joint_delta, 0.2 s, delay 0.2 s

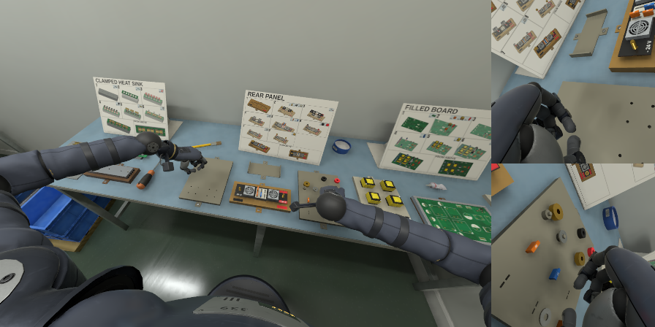R joints 50 47 -82 121 13 -97 63, 466 -243 851, 0 -47 -88, 100 0 0, 14, tips 18 26 106, 17 67 108, 7 43 74, -10 40 65, -21 39 59. L joints 70 72 -90 106 88 -38 -14, 501 295 894, 0 0 -100, -72 70 0, 0, tips 18 -37 106, 18 -57 108, 7 -43 74, -10 -40 66, -21 -39 59. Torso joints 718. Base. Camera 126 15 1427, 64 13 -76, 19 -98 0

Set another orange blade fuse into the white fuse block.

R492523548486576664533501t500501501i500500500m500500500r500500500l500500500 L501500500500500499500500t500500500i500500500m500500500r500500500l500500500 T499 B500500500
